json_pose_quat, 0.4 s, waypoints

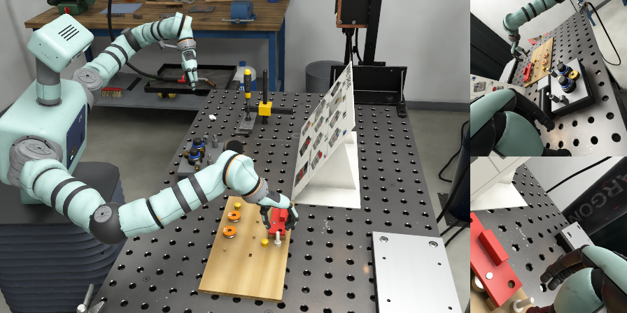R 710 -340 81, 0 0 -100, 100 0 0, 32, tips 12 17 105, 18 62 106, 4 62 105. L 467 248 193, 0 0 -100, -36 93 0, 17, tips 13 -18 104, 13 -60 106, 5 -36 62. Camera 640 -1134 814, -2 83 -55, 100 -1 -5
{"right": {"position": [0.710, -0.340, 0.081], "rotation": [0.002, 0.708, 0.706, -0.001], "gripper": 0.032, "thumb": [0.012, 0.017, 0.105], "index": [0.018, 0.062, 0.106], "middle": [0.004, 0.062, 0.105]}, "left": {"position": [0.467, 0.248, 0.193], "rotation": [0.001, 0.185, -0.983, 0.002], "gripper": 0.017, "thumb": [0.013, -0.018, 0.104], "index": [0.013, -0.060, 0.106], "middle": [0.005, -0.036, 0.062]}}

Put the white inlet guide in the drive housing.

{"right": {"position": [0.711, -0.339, 0.054], "rotation": [-0.002, 0.708, 0.706, 0.001], "gripper": 0.017, "thumb": [0.013, 0.026, 0.104], "index": [0.018, 0.054, 0.105], "middle": [0.004, 0.058, 0.105]}, "left": {"position": [0.467, 0.247, 0.193], "gripper": 0.018, "thumb": [0.013, -0.017, 0.105]}}
